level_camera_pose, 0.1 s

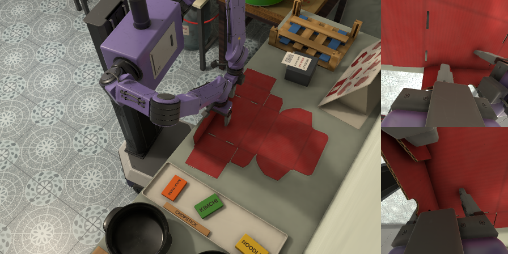R 38 1371 958, -4 100 3, 86 4 -51, 72. L 95 1330 1055, -10 98 -18, -50 -20 -84, 0. Base. Camera 1387, -5 83 56, 100 6 0
R509843490496600503586504449072 L524833514490598482450480416000 B500500500

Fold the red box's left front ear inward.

R509847489492600505585510448072 L527833512490598483450480416000
